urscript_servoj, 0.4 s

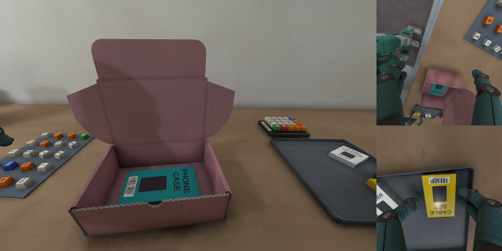R joints 83 85 -109 98 -84 52 31, 395 -448 21, 0 -1 -100, -100 9 0, 71, tips 0 -45 145, 12 43 147, -12 44 147. L joints 38 91 -35 131 -85 71 70, 327 286 144, 8 -23 -97, 94 34 -1, 126, tips 0 75 145, 12 -74 147, -12 -74 147. Torso joints 489. Base. Head 0 28. Camera 199 0 274, 88 0 -47, 0 -100 0
servoj([1.4494, 1.4830, -1.9082, 1.7173, -1.4586, 0.9003, 0.5486]) # right
rq_move(111) # right
set_thumb([0.000, -0.045, 0.145]) # right
set_index([0.012, 0.043, 0.147]) # right
set_middle([-0.012, 0.044, 0.147]) # right
servoj([0.6718, 1.5862, -0.6116, 2.2818, -1.4919, 1.2420, 1.2248]) # left
rq_move(0) # left
set_thumb([0.000, 0.075, 0.145]) # left
set_index([0.012, -0.074, 0.147]) # left
set_middle([-0.012, -0.074, 0.147]) # left
set_torso([0.489])
set_base([0.000, 0.000, 0.0000])
set_head([0.0016, 0.4891])

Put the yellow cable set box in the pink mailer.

rq_move(139) # right
set_thumb([0.000, -0.037, 0.145]) # right
set_index([0.012, 0.036, 0.147]) # right
set_middle([-0.012, 0.036, 0.147]) # right
set_index([0.012, -0.074, 0.146]) # left
